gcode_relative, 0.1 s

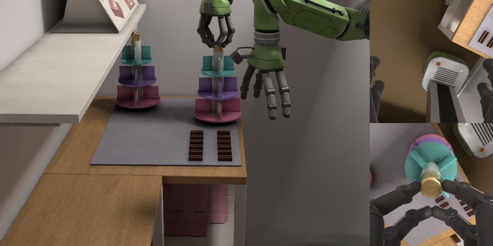R 501 -149 265, 0 0 -100, -78 62 1, 23, tips 18 -19 146, 18 20 147, -18 6 142, -18 -6 142. L 431 301 231, 0 0 -100, 30 -95 0, 126, tips 18 74 147, 18 -74 147, -18 -74 147, -18 74 147. Base. Camera 694 1625 721, -5 -93 -37, -100 6 -1

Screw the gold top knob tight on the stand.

T1 G91 G1 X2.0 Y-2.7 Z0.0 A-0.1 B0.0 C-10.9 S7.3
T1 M100 (index) 0.0 1.0 0.0
